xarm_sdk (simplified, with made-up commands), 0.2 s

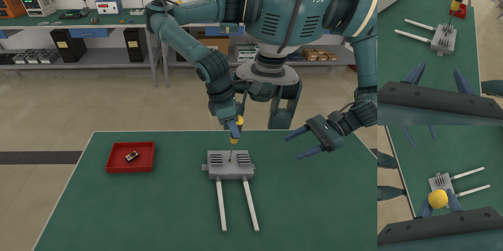R 498 -130 196, -5 39 -92, 99 16 2, 33. L 439 71 103, 26 -74 -62, -94 -33 0, 70. Base. Camera 922 -157 591, -70 -19 -69, -25 97 -1
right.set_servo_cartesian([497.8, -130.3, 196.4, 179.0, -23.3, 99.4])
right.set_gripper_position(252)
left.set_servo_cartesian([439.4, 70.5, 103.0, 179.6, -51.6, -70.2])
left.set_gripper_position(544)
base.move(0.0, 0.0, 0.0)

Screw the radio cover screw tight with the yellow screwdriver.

right.set_servo_cartesian([497.8, -131.2, 203.4, 179.7, -22.8, 98.5])
right.set_gripper_position(0)
left.set_servo_cartesian([439.6, 70.5, 103.3, 179.6, -51.6, -70.2])
base.move(0.1, -0.1, 0.0)
